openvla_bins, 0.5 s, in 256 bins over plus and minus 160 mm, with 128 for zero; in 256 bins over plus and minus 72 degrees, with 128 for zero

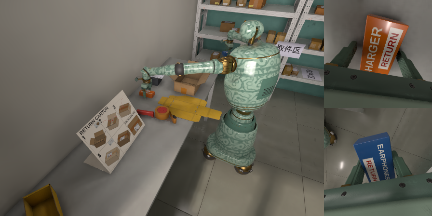R 717 -600 2118, 0 78 63, -13 -63 77, 54. L -126 -124 1648, -1 77 64, 38 -59 71, 86. Base. Camera 1725, 0 -77 -63

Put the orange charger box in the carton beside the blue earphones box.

128 128 128 128 128 128 120 127 128 129 129 128 128 185 128 128 128
